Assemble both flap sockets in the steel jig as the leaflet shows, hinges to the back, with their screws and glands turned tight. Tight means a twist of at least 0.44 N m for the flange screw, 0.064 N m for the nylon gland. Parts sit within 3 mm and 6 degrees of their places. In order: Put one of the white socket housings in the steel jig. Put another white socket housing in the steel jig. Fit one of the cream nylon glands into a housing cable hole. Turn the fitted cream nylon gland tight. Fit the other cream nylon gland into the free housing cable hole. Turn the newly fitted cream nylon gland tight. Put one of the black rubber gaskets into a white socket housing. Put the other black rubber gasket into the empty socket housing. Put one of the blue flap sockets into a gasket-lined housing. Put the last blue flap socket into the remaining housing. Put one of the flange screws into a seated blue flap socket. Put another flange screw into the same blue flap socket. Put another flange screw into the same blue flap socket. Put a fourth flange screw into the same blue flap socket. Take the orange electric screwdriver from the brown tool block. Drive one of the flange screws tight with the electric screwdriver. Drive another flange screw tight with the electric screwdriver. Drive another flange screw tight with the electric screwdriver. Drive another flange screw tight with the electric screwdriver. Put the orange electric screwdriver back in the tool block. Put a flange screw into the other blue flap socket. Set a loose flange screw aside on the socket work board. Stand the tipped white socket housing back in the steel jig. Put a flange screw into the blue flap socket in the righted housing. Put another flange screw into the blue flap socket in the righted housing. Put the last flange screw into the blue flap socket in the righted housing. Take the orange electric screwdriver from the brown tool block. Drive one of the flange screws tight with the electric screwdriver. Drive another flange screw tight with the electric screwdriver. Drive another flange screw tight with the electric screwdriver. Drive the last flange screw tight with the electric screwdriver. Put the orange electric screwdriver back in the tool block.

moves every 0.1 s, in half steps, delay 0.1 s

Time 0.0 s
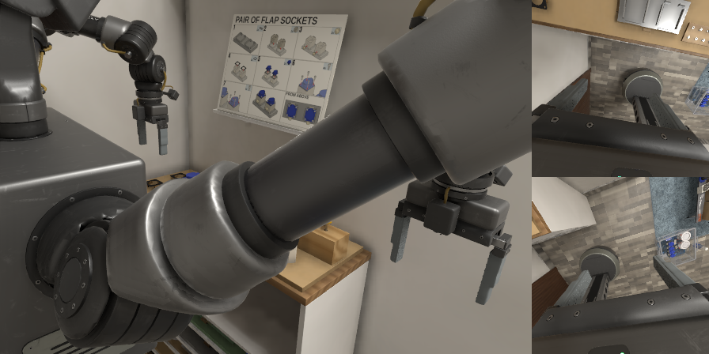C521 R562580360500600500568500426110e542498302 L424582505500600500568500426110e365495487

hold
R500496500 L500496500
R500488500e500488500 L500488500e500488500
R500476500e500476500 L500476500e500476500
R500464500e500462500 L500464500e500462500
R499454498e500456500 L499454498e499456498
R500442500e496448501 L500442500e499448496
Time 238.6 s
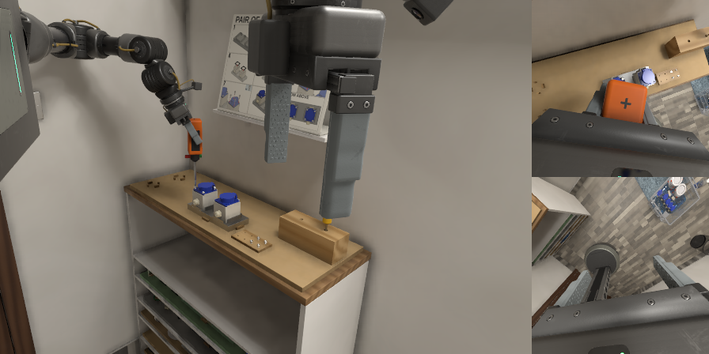C521 R508532323500600500532500405110e465450278 L451583533548587514527500404042e361514544

hold
L500498500500500500500
hold
L500498500
hold
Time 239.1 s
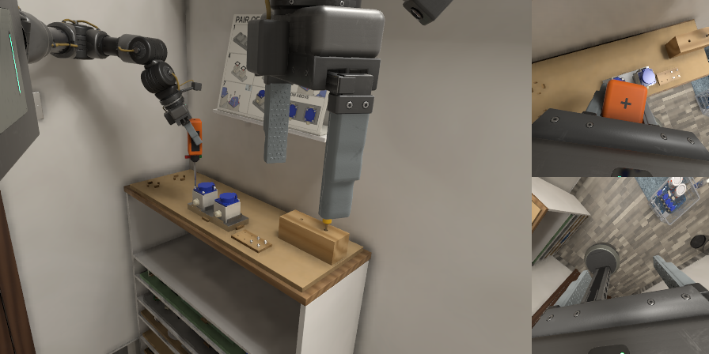C521 R508532323500600500532500405110e465450278 L451583533548587514527500404042e361514544

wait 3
L499502498
L499508498
L499514498
L500516500
hold
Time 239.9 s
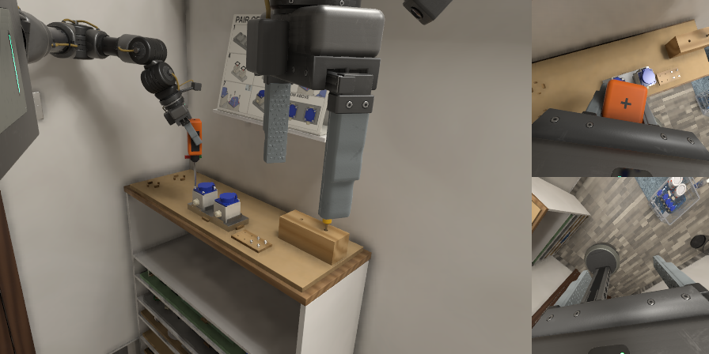C521 R507532323500600500532500405110e465450278 L451583533548586514527501404042e361514544

hold
L501516502
hold
hold
hold
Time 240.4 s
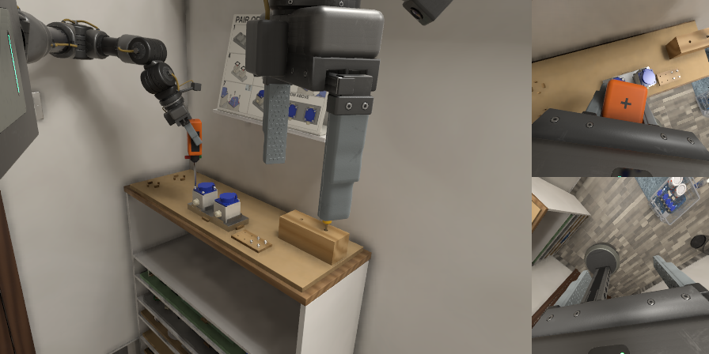C521 R507532323500600500532500405110e465450278 L451583533548586515528501404042e361514544

hold
L501518502
hold
hold
L501516502
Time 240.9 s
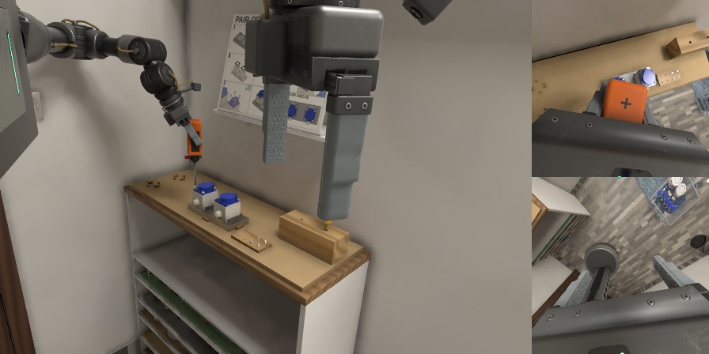C521 R507532323500600500532500405110e465450278 L451583533548586515529501404042e361515544

hold
L501516502498504501500
hold
L500516500
hold
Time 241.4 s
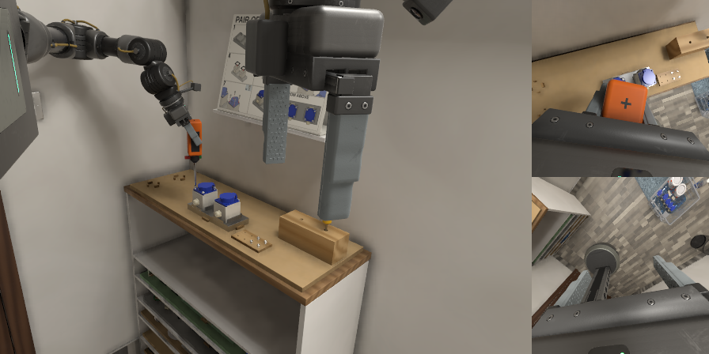C521 R507532323500600500532500405110e465450278 L451583533548586515529500404042e361515544

hold
hold
L501516502
hold
L502516499
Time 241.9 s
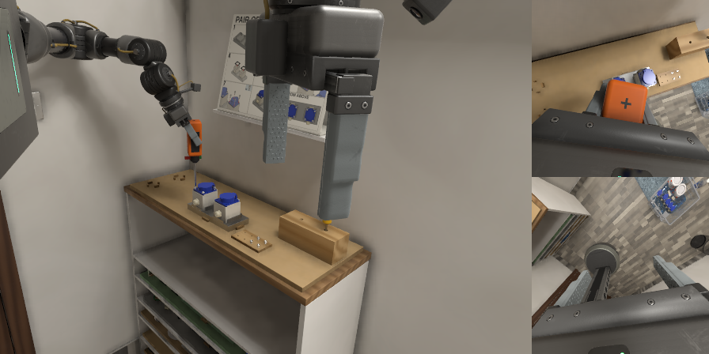C521 R507532323500600500532500405110e465450278 L451584533549586515529500404042e361515544

hold
L502516499
L501516502
hold
hold
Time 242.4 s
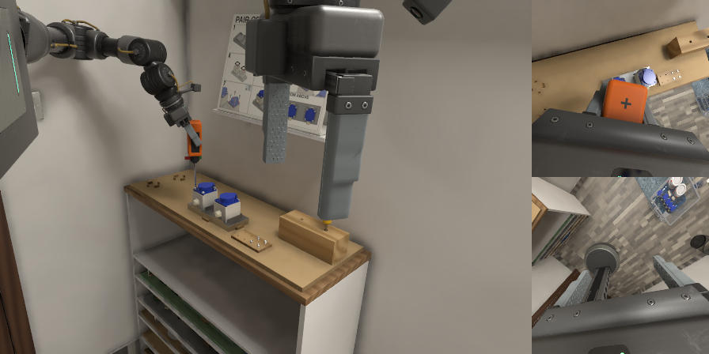C521 R507532323500600500532500405110e465450278 L451584533548586515528501404042e361515544

hold
hold
L500518500
hold
L500516500
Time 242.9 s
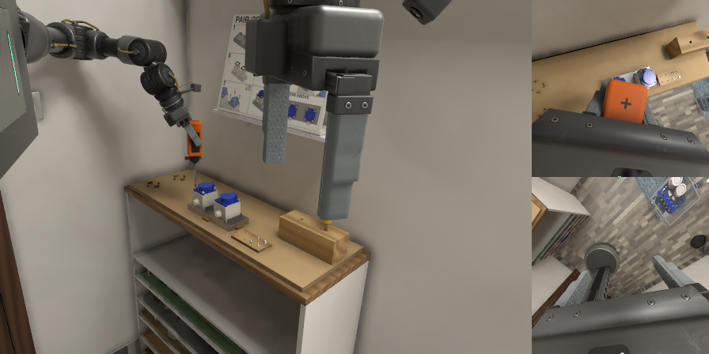C521 R507532323500600500532500405110e465450278 L451584533548586515529500404042e361515544

hold
hold
L501516502
hold
hold
